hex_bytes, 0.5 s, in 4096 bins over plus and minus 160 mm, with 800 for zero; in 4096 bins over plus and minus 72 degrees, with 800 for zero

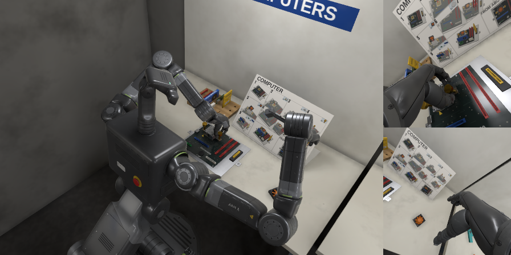R 367 776 706, 0 100 0, 69 0 72, 96, tips 15 -12 123, 21 106 124, 4 106 125, -13 107 122, -28 104 102. L 149 1042 1050, 0 100 -1, -70 0 -71, 33, tips 15 -22 124, 24 -71 125, 6 -71 125, -10 -41 66, -22 -39 59. Base. Camera 1110, 0 69 72, 100 -1 0

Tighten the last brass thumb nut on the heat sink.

8047FF7FE8008008000008008008008008008008008008008008008008008008007FC7F77F580D80D1C3CF8802781800800878800800874801800800800800800800800800800
